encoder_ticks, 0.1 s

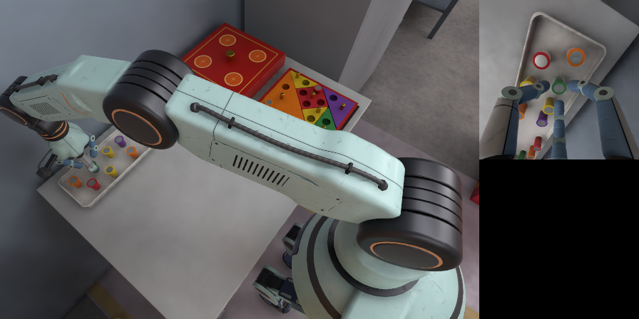R joints -17 65 46 -2 62 24, 638 202 832, 0 0 -100, 99 -10 0, 34, tips 0 -25 147, 22 12 147, -21 13 147. Torso joints 285. Base. Camera 84 231 1514, 30 -37 -88, -79 -61 -1
1855,2785,2577,2023,2749,2318,34,0,-25,147,22,12,147,-21,13,147,285,0,0,2048

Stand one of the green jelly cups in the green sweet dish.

1855,2793,2580,2022,2738,2319,33,0,-25,147,21,13,147,-21,13,147,285,0,0,2048
